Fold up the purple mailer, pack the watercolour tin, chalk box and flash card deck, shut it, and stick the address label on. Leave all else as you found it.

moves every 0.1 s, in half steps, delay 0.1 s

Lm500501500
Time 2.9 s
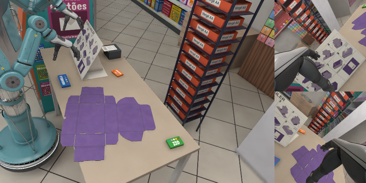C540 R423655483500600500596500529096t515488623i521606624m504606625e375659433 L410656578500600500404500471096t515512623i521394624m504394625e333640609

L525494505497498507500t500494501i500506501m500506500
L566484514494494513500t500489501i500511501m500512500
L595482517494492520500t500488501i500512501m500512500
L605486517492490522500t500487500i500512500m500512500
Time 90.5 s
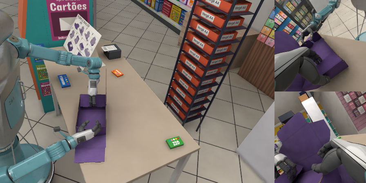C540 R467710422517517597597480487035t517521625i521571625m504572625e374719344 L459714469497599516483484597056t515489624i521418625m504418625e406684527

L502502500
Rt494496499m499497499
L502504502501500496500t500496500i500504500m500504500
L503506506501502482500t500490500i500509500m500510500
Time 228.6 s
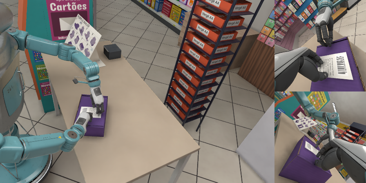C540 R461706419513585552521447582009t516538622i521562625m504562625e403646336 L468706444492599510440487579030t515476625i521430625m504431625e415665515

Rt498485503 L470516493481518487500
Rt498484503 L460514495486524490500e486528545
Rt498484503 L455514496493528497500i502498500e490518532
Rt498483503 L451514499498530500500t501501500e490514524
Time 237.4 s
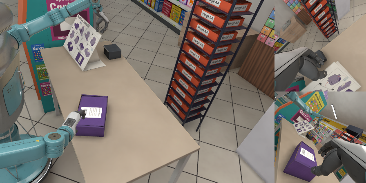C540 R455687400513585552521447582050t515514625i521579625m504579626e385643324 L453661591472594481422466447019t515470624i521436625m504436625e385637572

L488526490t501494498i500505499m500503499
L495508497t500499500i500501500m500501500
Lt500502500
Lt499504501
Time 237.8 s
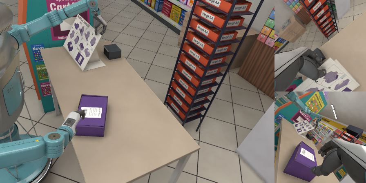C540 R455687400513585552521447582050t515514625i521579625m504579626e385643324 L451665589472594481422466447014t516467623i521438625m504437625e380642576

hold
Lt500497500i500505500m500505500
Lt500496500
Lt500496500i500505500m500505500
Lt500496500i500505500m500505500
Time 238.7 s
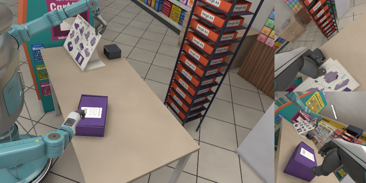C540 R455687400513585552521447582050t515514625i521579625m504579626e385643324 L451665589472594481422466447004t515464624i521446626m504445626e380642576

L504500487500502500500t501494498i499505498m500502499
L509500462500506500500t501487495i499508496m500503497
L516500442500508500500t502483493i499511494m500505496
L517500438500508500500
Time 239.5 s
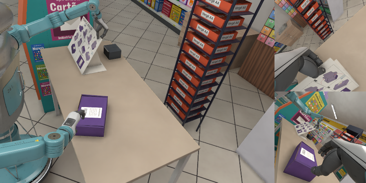C540 R455687400513585552521447582050t515514625i521579625m504579626e385643324 L454666575471594483419466453000t515461623i521448625m503447625e384643574

L517500438500508500500
L515500440498508500500
L512500453498508500500
L506500477e507492495
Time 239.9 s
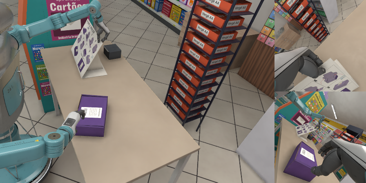C540 R455687400513585552521447582050t515514625i521579625m504579626e385643324 L458666560469594485415466459000t515461624i521449625m503448625e388643570

L503500493
hold
hold
hold
hold
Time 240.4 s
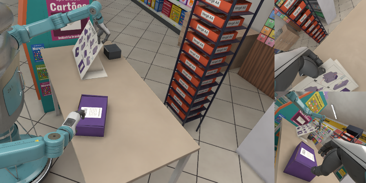C540 R455687400513585552521447582050t515514625i521579625m504579626e385643324 L459666557469594486415466461000t515461624i521449625m503448625e389643570

L498500502
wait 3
Lt502488496i499508497m501505498
Lt501496499i500503499m500502499
Lt500501500i500499500m500499500
Lt500501500i500499500m500499500
Lt500501500i500498500m500498500
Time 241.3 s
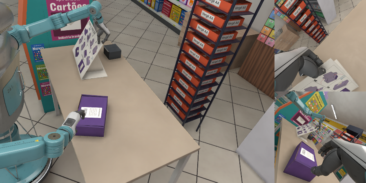C540 R455687400513585552521447582050t515514625i521579625m504579626e385643324 L459666558469594485415466461001t515463624i521448625m503447625e389643570

Lt500502500i500498500m500497500
Lt500506500i500493500m500493500
Lt500510500i500489500m500490500
Lt500507500i500490500
Lt501503500m501495500
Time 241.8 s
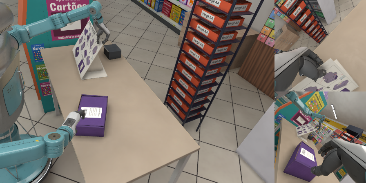C540 R455687400513585552521447582050t515514625i521579625m504579626e385643324 L459666558469594485415466461010t515467624i521443625m503442625e389643570

hold
hold
L502496502
L509480504
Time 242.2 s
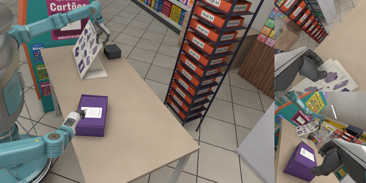C540 R455687400513585552521447582050t515514625i521579625m504579626e385643324 L459666558469594485415466461022t515472624i521435625m504435625e389643570

L515462505502500500500
L509450496503504495500
L495452483504510491500
L471460463505516485500
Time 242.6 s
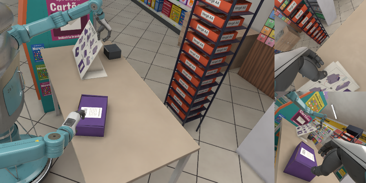C540 R455687400513585552521447582050t515514625i521579625m504579626e385643324 L461658557471595487413468462022t515472624i521435625m504435625e391639567

L450470448506520480500
L438478442506522480500
L441482444506520480500
L462488462504514489500
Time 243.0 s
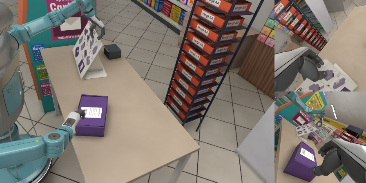C540 R455687400513585552521447582050t515514625i521579625m504579626e385643324 L451652547483598496405482474022t515472624i521435625m504435625e385640573

hold
hold
L500502500498500500500
hold
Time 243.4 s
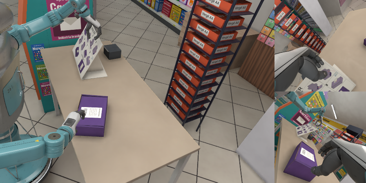C540 R455687400513585552521447582050t515514625i521579625m504579626e385643324 L448651544486599498404486478022t515472624i521435625m504435625e382640575

L500500500
hold
hold
hold
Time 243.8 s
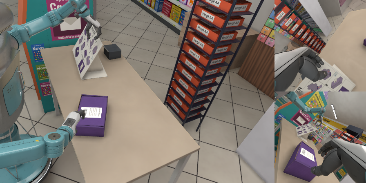C540 R455687400513585552521447582050t515514625i521579625m504579626e385643324 L448651544486599497404486478022t515472624i521435625m504435625e382641575

hold
hold
hold
hold
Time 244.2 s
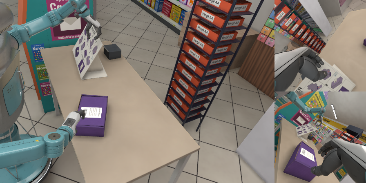C540 R455687400513585552521447582050t515514625i521579625m504579626e385643324 L448651544486599497404486478022t515472624i521435625m504435625e382641575

hold
hold
hold
hold
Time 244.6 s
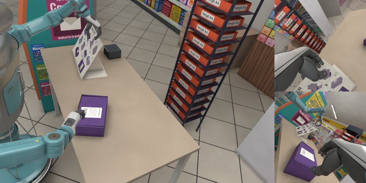C540 R455687400513585552521447582050t515514625i521579625m504579626e385643324 L448651544486599497404486478022t515472624i521435625m504435625e382641575

done
